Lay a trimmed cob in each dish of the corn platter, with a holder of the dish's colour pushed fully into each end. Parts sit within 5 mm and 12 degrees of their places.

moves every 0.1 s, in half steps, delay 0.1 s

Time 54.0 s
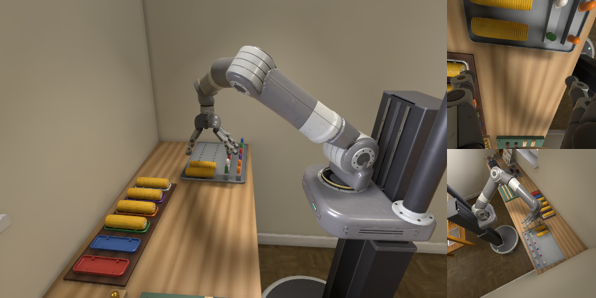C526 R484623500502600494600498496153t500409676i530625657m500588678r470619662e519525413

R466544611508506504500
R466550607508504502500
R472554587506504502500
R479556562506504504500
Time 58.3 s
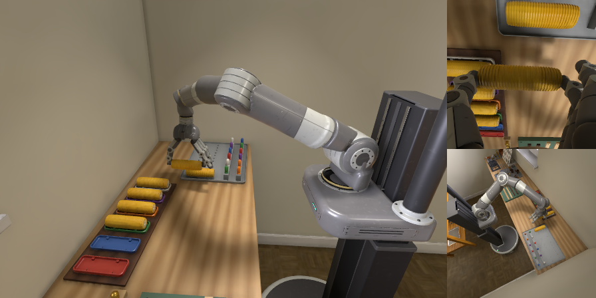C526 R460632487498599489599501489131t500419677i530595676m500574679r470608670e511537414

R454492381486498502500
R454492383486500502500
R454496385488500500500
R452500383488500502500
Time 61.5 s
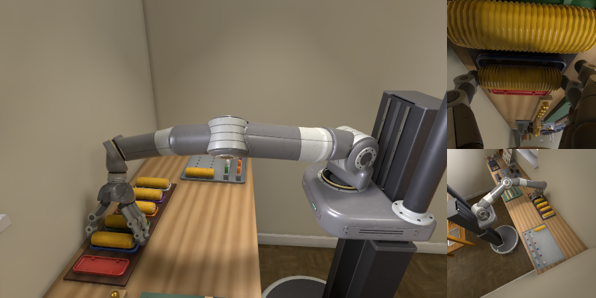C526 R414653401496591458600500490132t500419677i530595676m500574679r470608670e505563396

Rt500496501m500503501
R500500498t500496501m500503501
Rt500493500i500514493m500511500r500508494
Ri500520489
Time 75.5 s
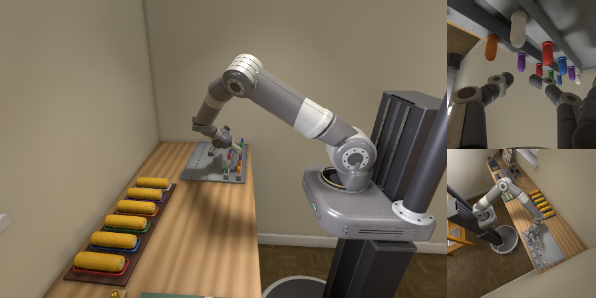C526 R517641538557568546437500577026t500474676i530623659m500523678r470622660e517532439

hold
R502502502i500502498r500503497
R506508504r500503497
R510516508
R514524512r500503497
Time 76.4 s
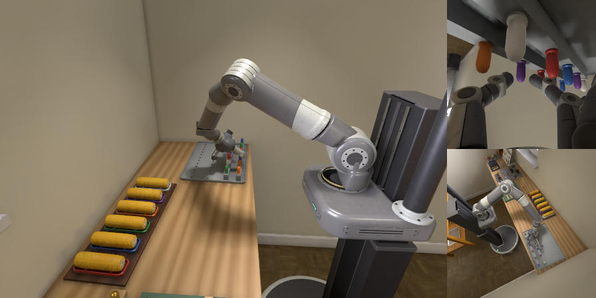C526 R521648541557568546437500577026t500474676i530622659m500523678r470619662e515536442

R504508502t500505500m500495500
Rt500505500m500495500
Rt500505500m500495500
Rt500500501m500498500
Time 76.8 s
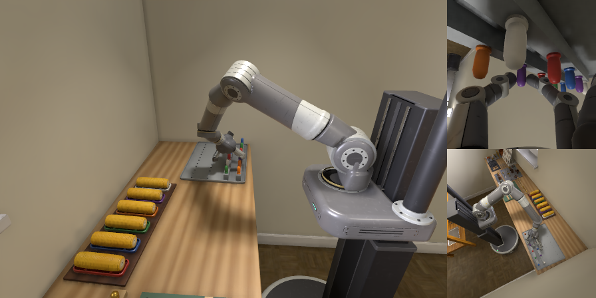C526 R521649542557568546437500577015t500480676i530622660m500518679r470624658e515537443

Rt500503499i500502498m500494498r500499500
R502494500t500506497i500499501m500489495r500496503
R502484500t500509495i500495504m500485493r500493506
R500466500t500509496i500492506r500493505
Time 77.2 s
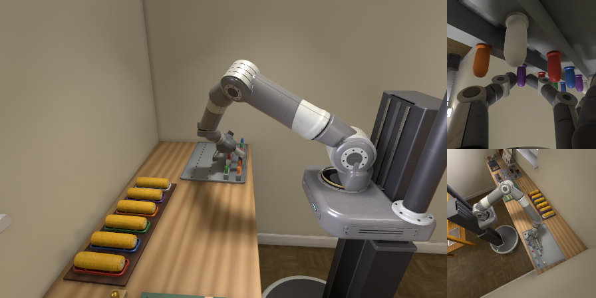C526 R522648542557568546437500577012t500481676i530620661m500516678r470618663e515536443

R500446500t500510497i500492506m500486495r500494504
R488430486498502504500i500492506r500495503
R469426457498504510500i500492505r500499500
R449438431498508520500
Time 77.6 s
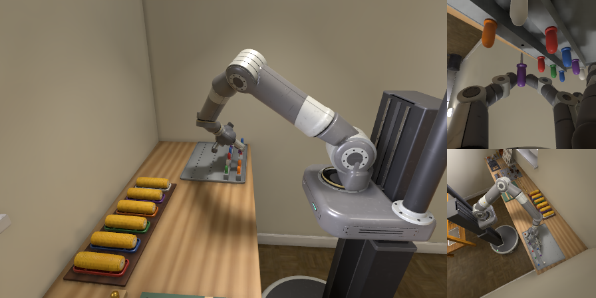C526 R520636539555570545437499578012t500482676i530611668m500516678r470605672e519529440

R436460413493512530500
R430478405491516538500i500495503m500485494r500505497
R428490403491518544500i500494503
R428496403491518548500
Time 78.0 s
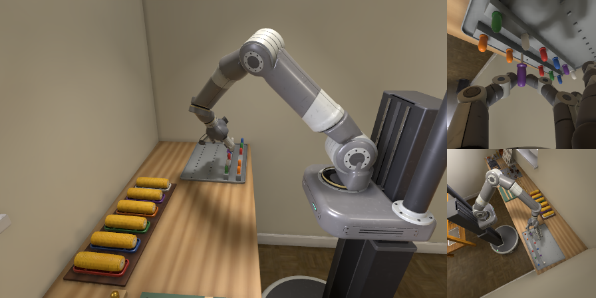C526 R505628520540584538446488584011t500482676i530603673m500516678r470604673e528515432

R428502401489518550500
R428508403489518550500i500496502
R428514403489516550500
R426520400489516550500
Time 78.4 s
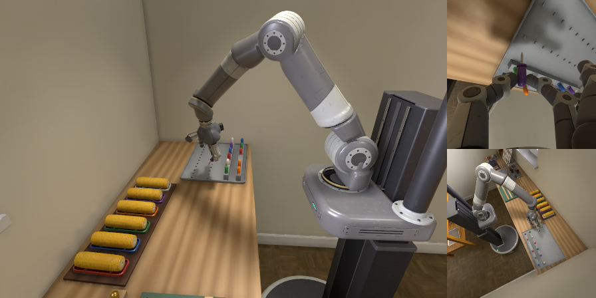C526 R489629498511595528464477591011t500482676i530598675m500516678r470608670e539505427

R426522402489518550500
R426528404489518550500
R426536406489518550500
R430542413491516550500
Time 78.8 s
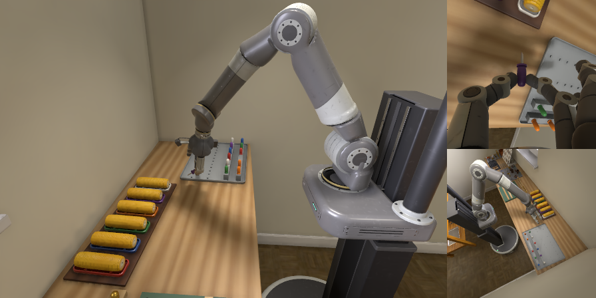C526 R472634476478595521486475596011t500482676i530596676m500516678r470608670e546500423

R432550421491516548500
R443556437491514540500
R457560461493510530500
R470550481496506520500
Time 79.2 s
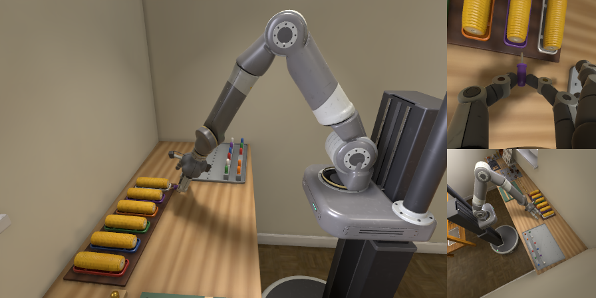C526 R457645460453586520504479598011t500482676i530596676m500516678r470608670e542502427

R482536494496502512500
R490520498
R498510502
hold
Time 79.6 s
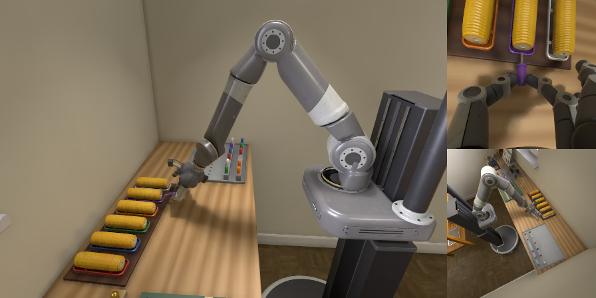C526 R454652459447582519507481598011t500482676i530596676m500516678r470608670e537508436

hold
hold
R494504498500502502500
R488506498502502504500
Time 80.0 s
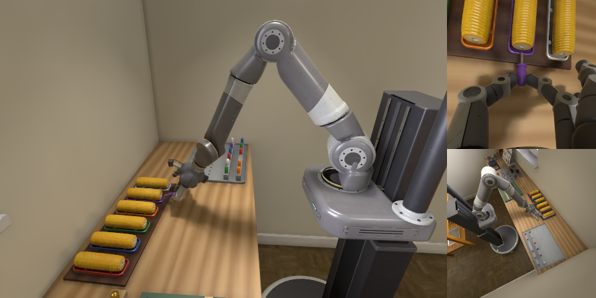C526 R454652459447582519507481598011t500482676i530596676m500516678r470608670e537508437

R484508500502500506500
R484506502502500508500
R482504504500500510500e490512510
R482504502500500510500e490512512
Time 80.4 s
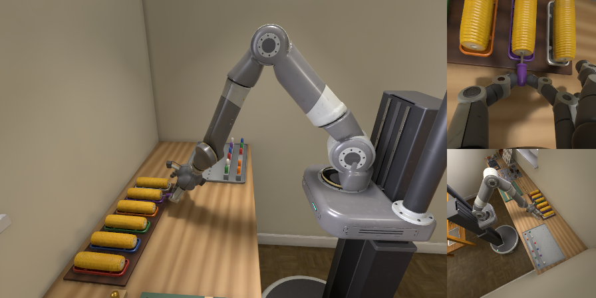C526 R450654459443579521508481598011t500482676i530596676m500516678r470608670e534510438

R482506500502500508500e490512514
R484504502502500506500e492512512
R486504502500500506500e494510508
R490502500e494508506
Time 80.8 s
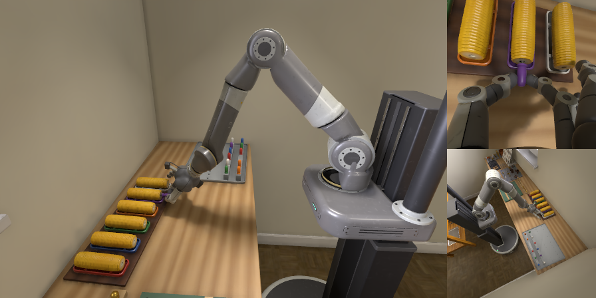C526 R446654459438576521510481598011t500482676i530596676m500516678r470608670e532513440

R494500500
R496500500
hold
R498500500
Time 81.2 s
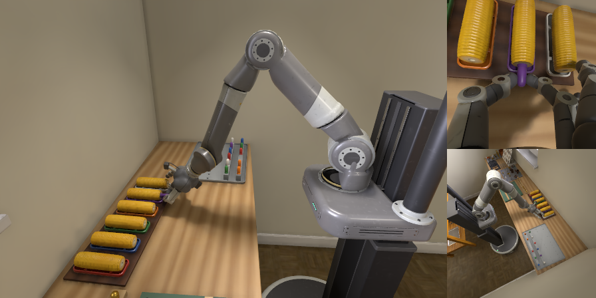C526 R445655459437575521510481598011t500482676i530596676m500516678r470608670e531514441

hold
hold
Rt500506498i500499500m500488496
R498502500t500502499m500496499
Rt500499500i500501500m500501500
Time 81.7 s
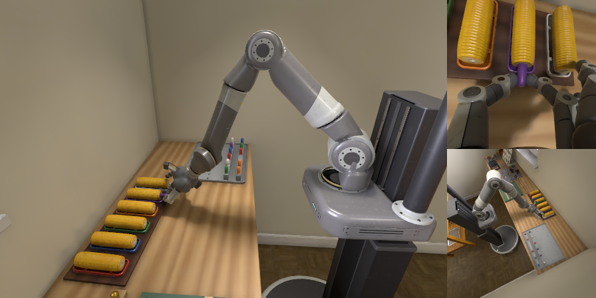C526 R445655459437575521510481598012t500482676i530595676m500516678r470608670e531514441

Rt500498500i500501500m500502500
Rt500497500m500503500
Rt500496500m500504500
Rt500494500i500514492m500505500r500508494
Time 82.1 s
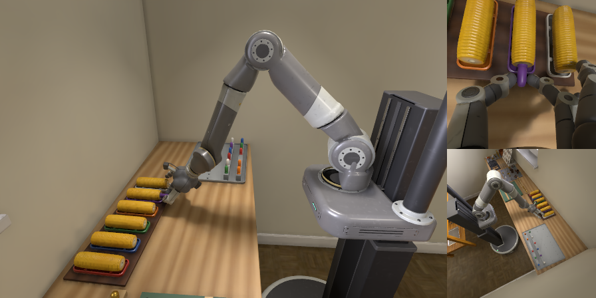C526 R444655459437575521510481598018t500479676i530597676m500520679r470608670e531514441

Ri500517490r500511492
Rt500497500i500516490r500508494
R502498500i500514490
R504494500i500512491r500505496
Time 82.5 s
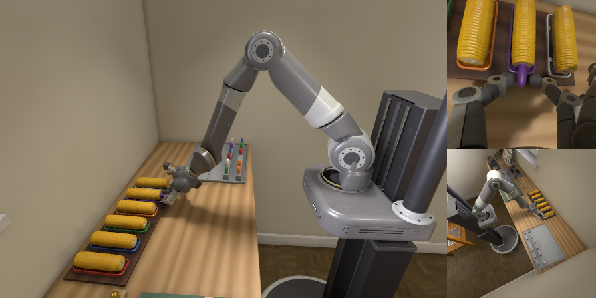C526 R444655459437575521510481598027t500474676i530614666m500524679r470615665e531514441

R506486498i500508493
R510470496r500505496
R518456498500500498500i500504496r500505495
R538448511502496492500r500505495
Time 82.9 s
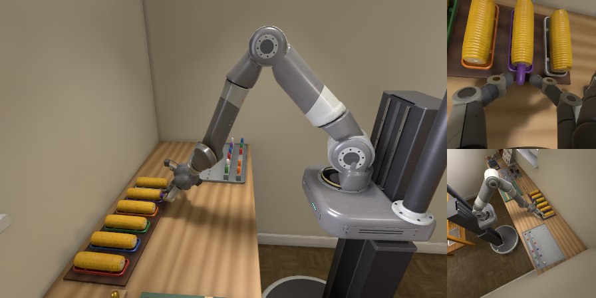C526 R446650459438575521510481598027t500474676i530621661m500524679r470620661e534511440

R555446527504494482500i500503497
R569454543507490468500i500503497
R575464550507484456500
R577470552507480448500i500503497
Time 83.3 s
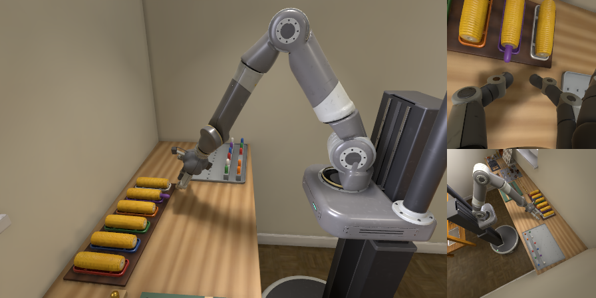C526 R459640466450584520500476597027t500474676i530620661m500524679r470620661e546501434

R577474556509480444500
R579478558511482444500i500503497
R579482558511482442500i500503497e482510484
R579486560511480442500i500506494e472516493
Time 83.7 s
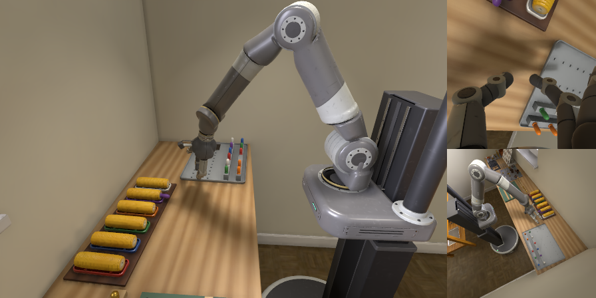C526 R478635477483596521475475594027t500474676i530618663m500524679r470620661e548498424

R581490562511480442500e462524493
R581494558511480442500e456530495
R579498556511480442500
R579506558511482442500
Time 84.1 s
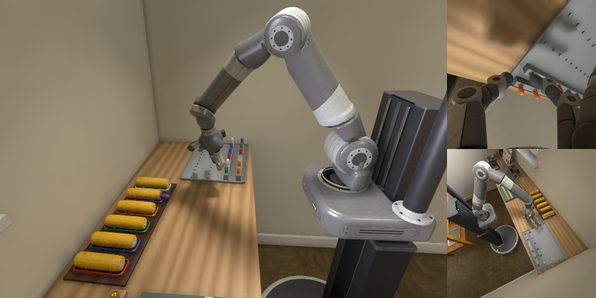C526 R496632490520594529452484586027t500474676i530619662m500524679r470620661e542502424

R575514556511482446500
R561524545509484458500
R545532533507490470500
R528530523506494482500
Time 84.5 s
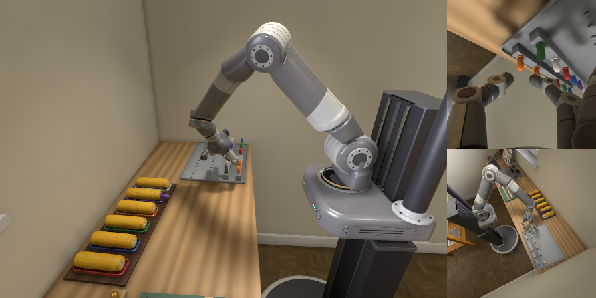C526 R511636501546580538438498579027t500474676i530619662m500524679r470620661e531511423

R514522512504498492500
R506510504
R502504500
hold
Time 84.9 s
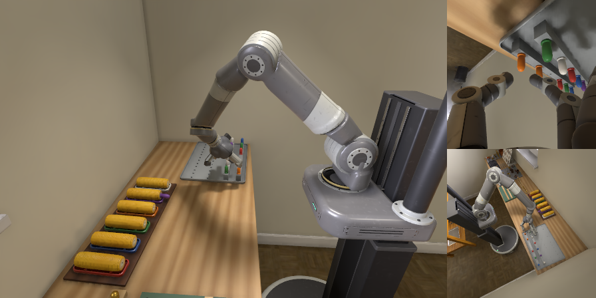C526 R514640504550577541437499578027t500474676i530619662m500524679r470620661e526516423

hold
R504506502
R506514506
R510522508
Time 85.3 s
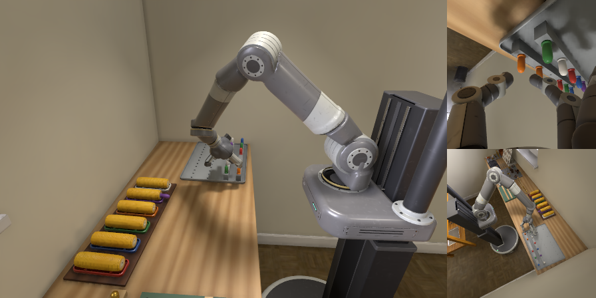C526 R515641504550577541437499578027t500474676i530619662m500524679r470620661e526517423

R512528510
R514528510500498500500
R512526508t500504500m500495500
R508520506500500500500t500505500m500494500
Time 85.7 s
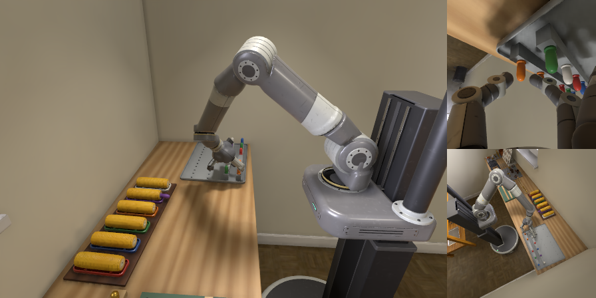C526 R517647506550576541436500577027t500474676i530619662m500524679r470620661e523520425

R504512504t500505500m500494500
R502504502t500505500m500494499
Rt500505500m500494499
Rt500502500m500499500
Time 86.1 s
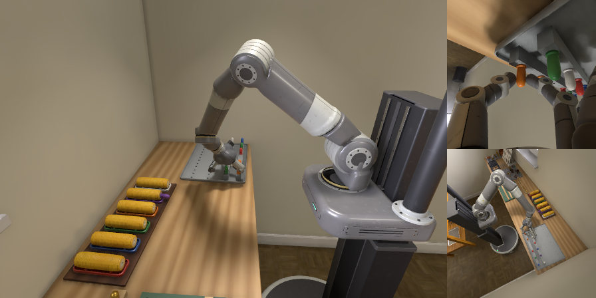C526 R518649507550576541437500577015t500479676i530619662m500517678r470620661e522522426

Rt500503499i500505496m500494498r500504496
R500498500t500506497i500501499m500488495r500501499
R500490500t500509496i500496503m500484493r500496503
R500476500i500493506r500494505
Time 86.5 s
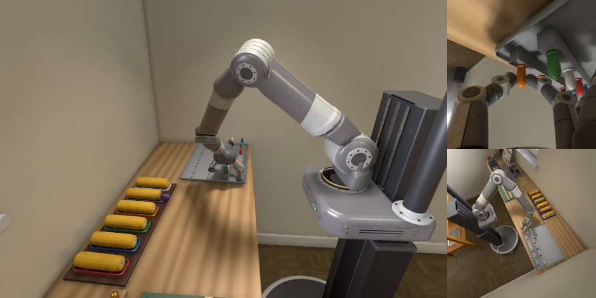C526 R518649507550576541437500577012t500481676i530619662m500516678r470618663e522521426

R500454500t500509497i500494504m500485494r500494504
R496438496i500496503r500496502
R473442467498504508500i500496503r500497502
R445456439496508518500i500495503r500493504
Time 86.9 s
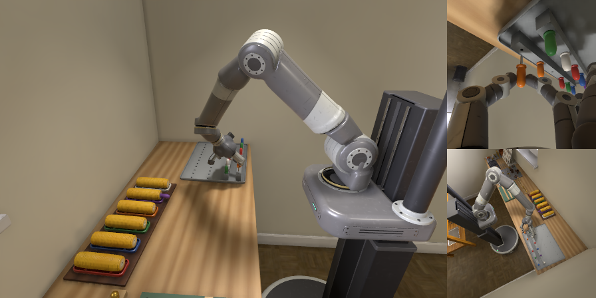C526 R517638506549577541437499578011t500481676i530611668m500516678r470609669e527516425

R430474423493514530500i500498501r500492504
R424492414489518542500
R426500416487520550500i500497502r500495503
R426504414485522552500i500495503r500493503
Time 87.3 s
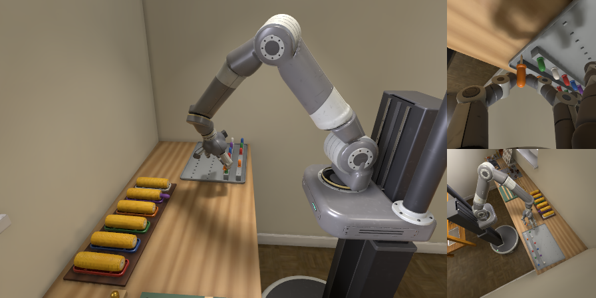C526 R501634488531590531447489584011t500481676i530608670m500516678r470601673e536507421

R424508414485522554500
R424514414487522556500
R426516414487522556500
R426518414485522556500i500498501
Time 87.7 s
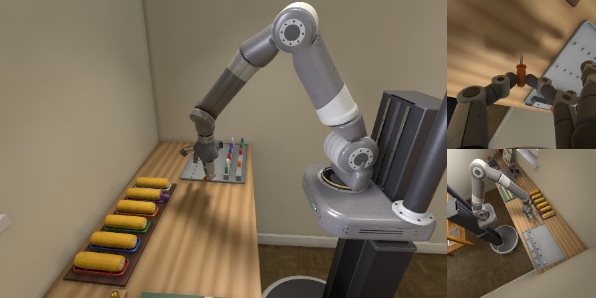C526 R484636469497598520469480593011t500481676i530603673m500516678r470594676e546500420

R426522416485520556500
R428526421487520554500
R433528427487520550500
R439532435489520546500e475518554
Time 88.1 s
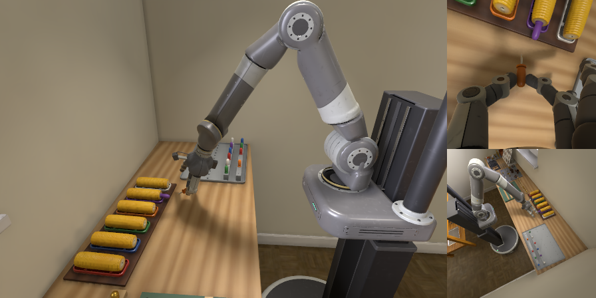C526 R466641450461591513491482598011t500481676i530601674m500516678r470594676e549498421

R445534445489516542500i500498501e459530549
R451542455491512536500e447542543
R465542469494508524500
R478534490496504512500
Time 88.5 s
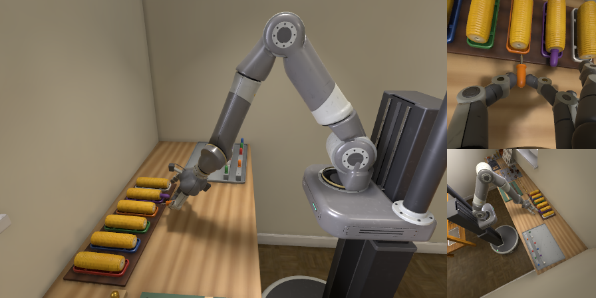C526 R455649439440579514507488599011t500481676i530600675m500515678r470594676e540504429

R490520500
R498510502
hold
hold
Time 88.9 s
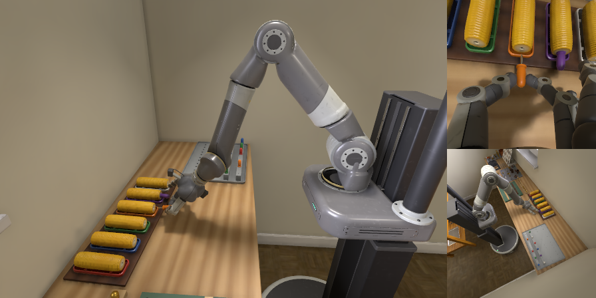C526 R452652438437577513508490599011t500481676i530600675m500516678r470594676e535509432

hold
hold
R494502500500502504500
R488504502502502506500
R484506502502500506500
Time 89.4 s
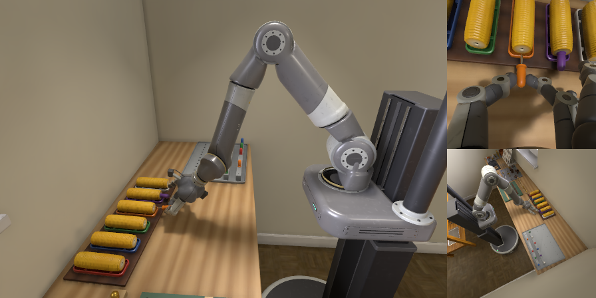C526 R451653438436575514509490599011t500481676i530600675m500516678r470594676e535509432

R482506502500500508500
R482506502500500508500
R480506504502500510500
R480506504502500510500
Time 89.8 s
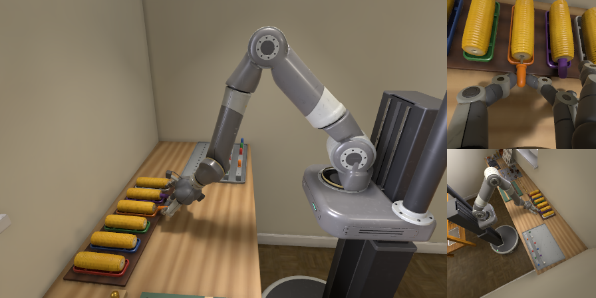C526 R447654439432572514510490599011t500481676i530600675m500516678r470594676e532512434

R484506502500500508500
R486502502500500506500
R488502502
R492500500
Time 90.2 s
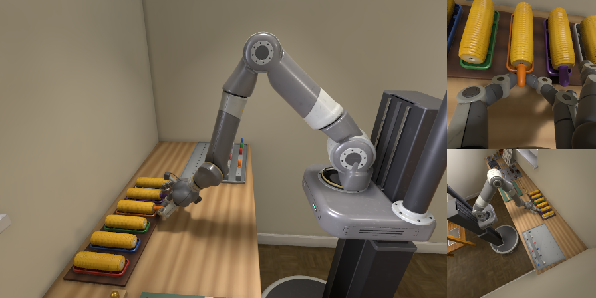C526 R444655439428568514510490599011t500481676i530600675m500516678r470594676e529516435

R496500500
hold
R498500500
hold
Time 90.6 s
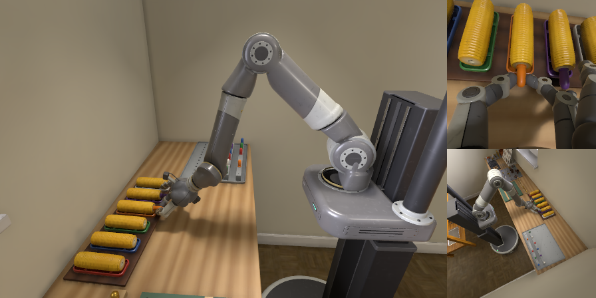C526 R443655439428568515510490599011t500481676i530600675m500515678r470594676e528516435

hold
Rt500507497i500499500m500489496
R500502500t500502499m500496499
Rt500499500i500501500m500501500
Rt500498500m500502500
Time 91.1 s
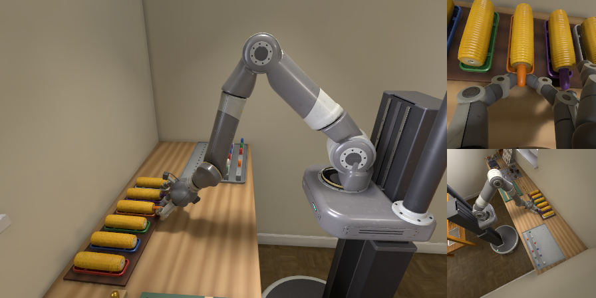C526 R443655439428568515510490599012t500481676i530599675m500516678r470594676e528516435

Rt500497500m500503500
Rt500496500m500504500
Rt500495500i500510493m500506500r500514493
Ri500516489r500517491
